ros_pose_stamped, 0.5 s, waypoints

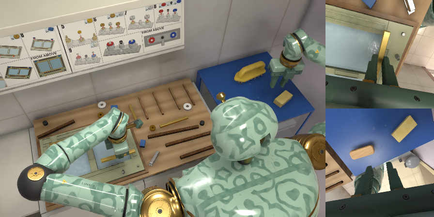R 399 -366 1060, 0 0 -100, -25 -97 0, 28. L 387 279 936, 0 3 -100, -100 0 0, 11. Base. Camera -158 325 1938, 55 -21 -81, -35 -94 1
right_pose: {position: {x: 0.3992, y: -0.3661, z: 1.0597}, orientation: {x: -0.992, y: 0.126, z: -0.001, w: 0.000}}
right_gripper: {position: 0.0283}
left_pose: {position: {x: 0.3874, y: 0.2792, z: 0.9362}, orientation: {x: -0.708, y: 0.706, z: 0.011, w: 0.011}}
left_gripper: {position: 0.0107}
base: {forward: 0.0000, left: 0.0000, turn_left: 0.000}

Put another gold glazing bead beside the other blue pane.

right_pose: {position: {x: 0.3995, y: -0.3664, z: 1.0595}, orientation: {x: -0.992, y: 0.126, z: -0.001, w: 0.000}}
left_pose: {position: {x: 0.3898, y: 0.3010, z: 0.9017}, orientation: {x: -0.708, y: 0.706, z: 0.015, w: 0.016}}
left_gripper: {position: 0.0000}
base: {forward: 0.0001, left: 0.0000, turn_left: 0.000}
